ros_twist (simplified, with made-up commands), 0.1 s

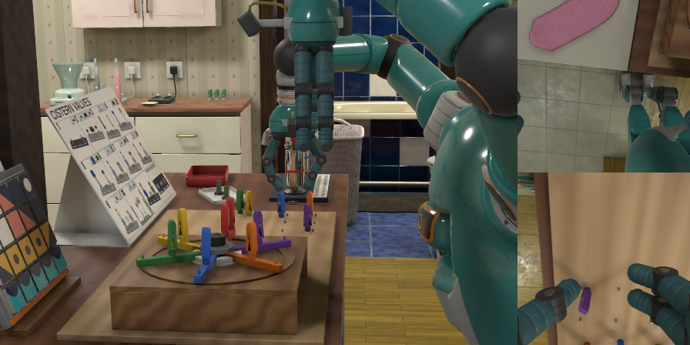R 378 -308 127, 1 0 -100, 100 4 1, 38, tips 0 -28 146, 12 27 147, -12 27 147. L 344 296 324, 0 0 -100, 0 -100 0, 126, tips 0 75 145, 12 -74 147, -12 -74 147. Base. Camera 353 1223 466, 6 -98 -20, -100 -6 -2

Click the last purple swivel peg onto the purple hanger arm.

right_twist: {linear: {x: -0.072, y: -0.167, z: -0.076}, angular: {x: 0.02, y: 0.04, z: 0.66}}
right_gripper: {position: 0.038}
right_thumb: {thumb_x: 0.000, thumb_y: 0.000, thumb_z: 0.000}
right_index: {index_x: 0.000, index_y: 0.000, index_z: 0.000}
right_middle: {middle_x: 0.000, middle_y: 0.000, middle_z: 0.000}
left_twist: {linear: {x: 0.000, y: 0.000, z: 0.000}, angular: {x: 0.00, y: 0.00, z: 0.00}}
left_gripper: {position: 0.126}
left_thumb: {thumb_x: 0.000, thumb_y: 0.000, thumb_z: 0.000}
left_index: {index_x: 0.000, index_y: 0.000, index_z: 0.000}
left_middle: {middle_x: 0.000, middle_y: 0.000, middle_z: 0.000}
cmd_vel: {linear: {x: 0.000, y: 0.000}, angular: {z: 0.00}}
